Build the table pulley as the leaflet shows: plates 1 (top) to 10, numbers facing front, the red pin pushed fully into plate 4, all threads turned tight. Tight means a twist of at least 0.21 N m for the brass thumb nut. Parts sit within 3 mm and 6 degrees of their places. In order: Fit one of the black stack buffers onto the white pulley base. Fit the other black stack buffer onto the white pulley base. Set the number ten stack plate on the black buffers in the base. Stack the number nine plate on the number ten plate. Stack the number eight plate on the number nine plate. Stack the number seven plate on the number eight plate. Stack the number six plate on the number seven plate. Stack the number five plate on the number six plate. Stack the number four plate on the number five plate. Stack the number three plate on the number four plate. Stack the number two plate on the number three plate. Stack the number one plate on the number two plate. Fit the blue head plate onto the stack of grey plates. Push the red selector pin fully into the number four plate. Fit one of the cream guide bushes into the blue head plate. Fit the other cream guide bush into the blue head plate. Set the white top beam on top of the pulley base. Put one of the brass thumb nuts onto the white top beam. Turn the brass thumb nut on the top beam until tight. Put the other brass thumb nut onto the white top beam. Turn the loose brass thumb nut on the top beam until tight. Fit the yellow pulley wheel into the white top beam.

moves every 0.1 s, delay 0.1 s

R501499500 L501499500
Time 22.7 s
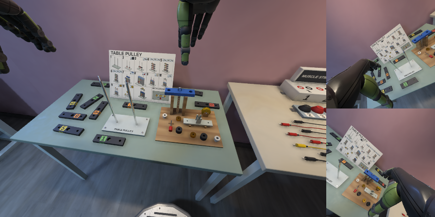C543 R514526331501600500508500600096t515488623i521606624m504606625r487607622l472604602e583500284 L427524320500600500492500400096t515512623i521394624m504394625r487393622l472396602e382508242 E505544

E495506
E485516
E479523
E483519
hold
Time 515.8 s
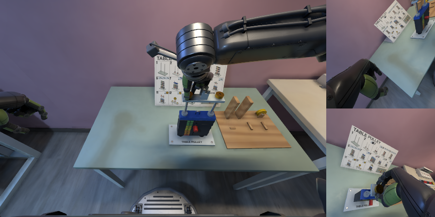C548 R524573333500600500557500582021t512528624i524564625m506564624r490541556l478541551e584511299 L402576305500600500458500409024t515480625i515426625m506457574r490460566l479461560e374532211 E500549

R500500500499485500500t502496500i500504500m500504500
R501500499499466500500i500504500
R502500499499453500500i500502500
R502499499499448500500i500501500m500501500r500500502l500500501
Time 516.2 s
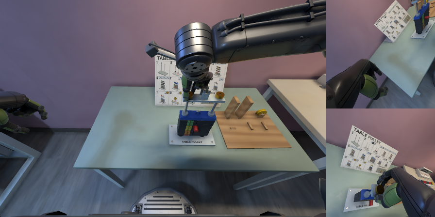C548 R524573332501600500531500595029t514524624i524569625m506568624r490540557l478541552e595514295 L402576305500600500458500409024t515480625i515426625m506457574r490460566l479461560e375532211 E500549

R502500500500447500500i500501500r500499504l501498503
R501500500500449501500t501499500m500502500r500500507l500499503
R501499500500452501500m500501501l501498503
R501499500500454501500m500501501l501499503e519522491
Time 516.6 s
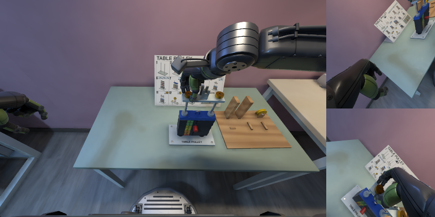C548 R524573332501600499464501593031t514524624i524570625m506569624r490540561l478540555e607523290 L402576305500600500458500409024t515480625i515426625m506457574r490460566l479461560e374532211 E500549

R501499500500455500500r500500502l501499503
R501499501500457500500r500500502e504529507
R501500501500464501500
R502501500500473501500l500500501
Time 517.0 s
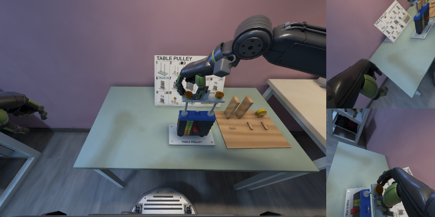C548 R524573333501600500411501545032t515523624i524570625m506570625r490540565l479539558e613537290 L402576305500600500458500409024t515480625i515426625m506457574r490460566l479461560e374532211 E500549

R501499499500486500500
hold
Rt500500501
hold
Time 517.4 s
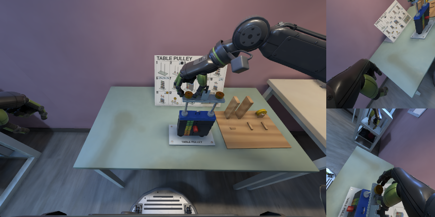C548 R524573332500600499404501528032t515523624i524570625m506570625r490540566l479538559e612538291 L402576305500600500458500409024t515480625i515426625m506457574r490460566l479461560e374532211 E500549

hold
R501500501
R501500501t500506500i500496501m500495500
R501500501i500491501
Rt500507500i500496501m500495500
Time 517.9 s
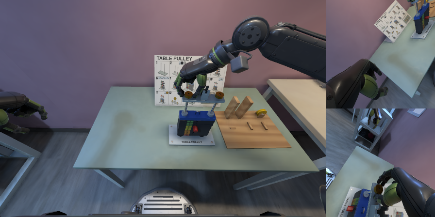C548 R524573333501600499404501528026t516526625i524566626m506567626r490540566l479538559e612538291 L402576305500600500458500409024t515480625i515426625m506457574r490460566l479461560e374532211 E500549

R501500500t499501500i500494500m500495500
Rt500507498i499495498m500498499
Rt501517495i498489497m500494497r500500498l500501499
R501500500500501500500t502524492i498487496m500492496r500500497l501500497
R501500500500510500500t502529489i498485495m500490495l501501497
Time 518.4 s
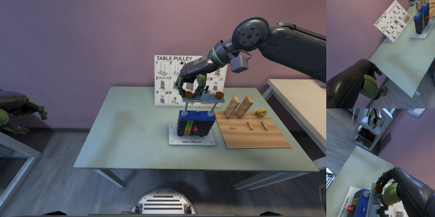C548 R524573333501600499404501529021t516527625i524563626m506563625r490540564l479539558e612538292 L402576305500600500458500409024t515480625i515426625m506457574r490460566l479461560e374532211 E500549

R501500500500519500500t503531488i497484494m499489495r500500497
R501500500501522500500t503529489r500500497l500500498
R500499501501521500500t505528490l500500498
R500499501500514500500t505525491i497486495m500491496r500500497l500500498
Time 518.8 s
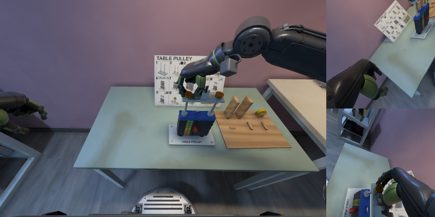C548 R524573333501600500417501556019t513529624i524563626m505562624r490540561l479539555e613535290 L402576305500600500458500409024t515480625i515426625m506457574r490460566l479461560e374532211 E500549

Rm501492497l500501498
Rt506525492i498487496r500501497l500501498
Rt506524492l500501498
R500499501500501500500
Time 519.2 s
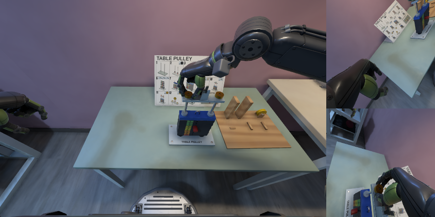C548 R524573333501600500420501560020t514528624i525563626m506563624r491541558l479540553e613535289 L402576305500600500458500409024t515480625i515426625m506457574r490460566l479461560e374532211 E500549

R500499501500509500500t505523492m500493497r499501499l500501499
R500500500500518500500i497488496r499501499
R500500500500523500500t504522493l500501499
R500499501500522500500r500501499
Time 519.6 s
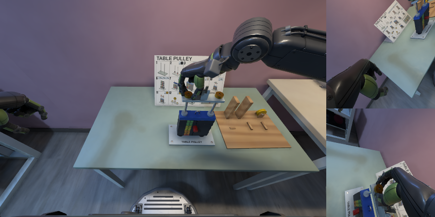C548 R524573333500600500435501576020t514528624i525563626m506563624r490542557l478541551e612532289 L402576305500600500458500409024t515480625i515426625m506457574r490460566l479461560e374532211 E500549

R500499501500513500500
Rt505523492r500501499
R500499501500501500500
hold
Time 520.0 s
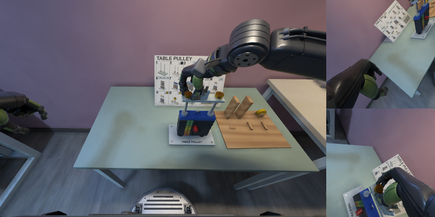C548 R524573333500600500445500583020t514528624i525563626m506563624r490543556l478542551e611531290 L402576305500600500458500409024t515480625i515426625m506457574r490460566l479461560e374532211 E500549

Rt506524492i497487495
R500499501500501500500t506525491i497486495m499492497
R500499501500509500500
R499499500500518499500t506527491
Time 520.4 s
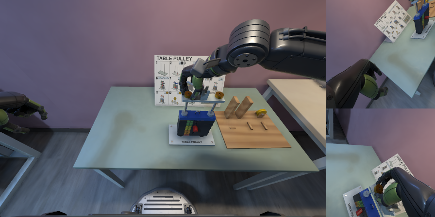C548 R524573333500600500450500587019t515528624i525563626m505562624r490543556l478542551e611530290 L402576305500600500458500409024t515480625i515426625m506457574r490460566l479461560e374532211 E500549

R499499500500522499500e486485507
R499499501500522500500
R500499501500514500500t506526491
hold
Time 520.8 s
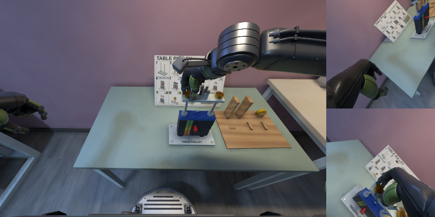C548 R524573333501600500476500597019t515528625i524563625m505562624r490543556l478542551e606526293 L402576305500600500458500409024t515480625i515426625m506457574r490460566l479461560e374532211 E500549

hold
R499499501500505500500t506525492m501494498
R499499501500510500500
R499499501500511500500
